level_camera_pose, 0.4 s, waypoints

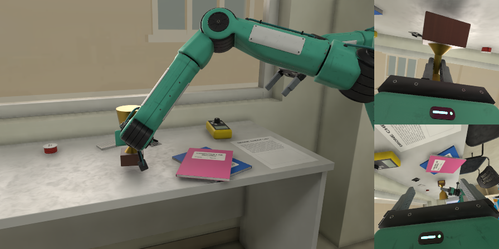R 327 194 1100, -66 74 -16, 24 0 -97, 110. L -189 342 975, -25 38 89, -96 0 -27, 15. Camera 1198, 0 29 96, 100 0 0
R582548525434574484524500403110 L453585494475538589404500473015

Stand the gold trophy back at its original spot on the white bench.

L436588489460538583410499457000
